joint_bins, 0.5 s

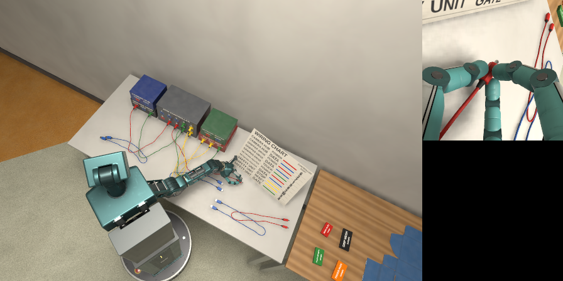R joints 93 33 57 -8 -44 105, -65 -610 851, -73 -39 -56, -66 63 41, 9, tips 0 -15 152, 7 4 149, -13 8 152. Torso joints 680. Base. Camera -364 -35 2449, 34 -33 -88, -58 -81 8

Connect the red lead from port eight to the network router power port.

133 106 204 181 67 56 0 128 128 128 128 129 129 127 128 129 128 128 128 128
